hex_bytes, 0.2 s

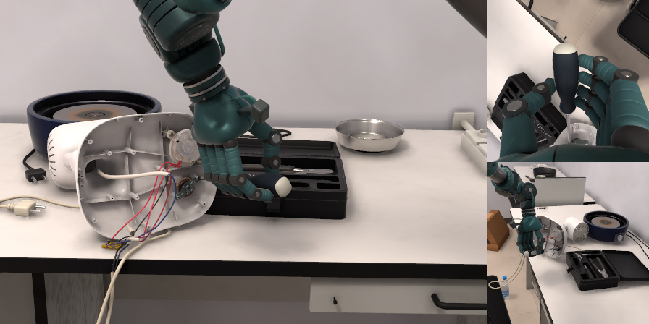R 29 380 1015, 46 88 6, -69 41 -60, 24, tips 0 -23 145, 35 19 147, 12 20 146, -12 18 146, -35 16 146. Camera 510, 1 33 94, 100 -2 0

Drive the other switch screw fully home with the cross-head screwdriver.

7FF7FE8016D9806805ED4800800800800800800800800800800800800800800800
